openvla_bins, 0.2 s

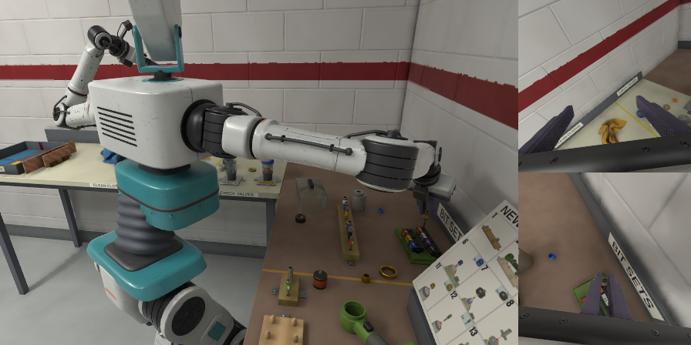R 492 112 932, 39 61 69, 73 25 -64, 12. L -404 -418 1282, 48 12 87, 75 45 -48, 128. Base. Camera 564, -2 -92 -38

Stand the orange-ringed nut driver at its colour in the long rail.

128 133 130 128 128 128 0 128 128 128 128 128 128 255 128 128 128
